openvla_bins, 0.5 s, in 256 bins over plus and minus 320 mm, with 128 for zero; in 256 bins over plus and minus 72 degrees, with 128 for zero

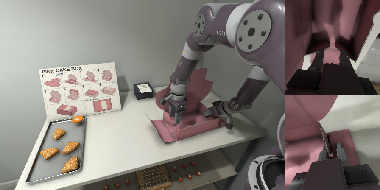R 381 105 820, -19 30 93, 95 -17 25, 26. L 162 116 717, 1 85 53, 31 50 -81, 45. Base. Camera 1418, -1 -85 -53

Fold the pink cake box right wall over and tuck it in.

132 128 129 128 128 128 0 128 128 128 128 128 128 125 128 128 128
